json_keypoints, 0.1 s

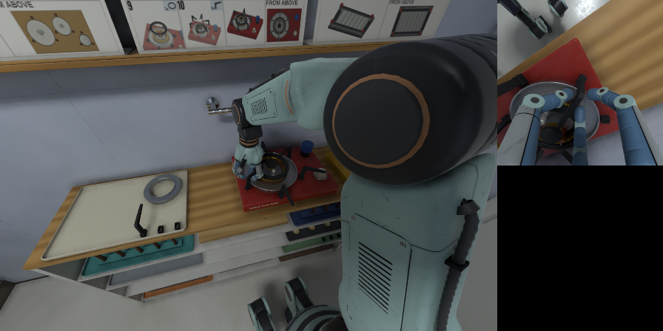R 443 15 117, 0 -1 -100, 94 35 0, 26, tips 0 -21 147, 18 11 146, -18 10 146. Base. Head -23 45. Camera 58 179 584, 65 -27 -71, -39 -92 0
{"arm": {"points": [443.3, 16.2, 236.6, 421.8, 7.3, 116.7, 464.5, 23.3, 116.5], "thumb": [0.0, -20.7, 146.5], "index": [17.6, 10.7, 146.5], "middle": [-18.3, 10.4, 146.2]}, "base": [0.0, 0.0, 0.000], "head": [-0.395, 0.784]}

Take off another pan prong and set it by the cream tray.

{"arm": {"points": [442.7, 16.5, 235.1, 425.3, 9.2, 115.2, 460.2, 22.3, 115.1], "thumb": [0.0, -15.9, 146.5], "index": [13.7, 7.7, 146.4], "middle": [-14.3, 8.5, 146.2]}, "base": [0.1, 0.0, 0.000], "head": [-0.394, 0.784]}
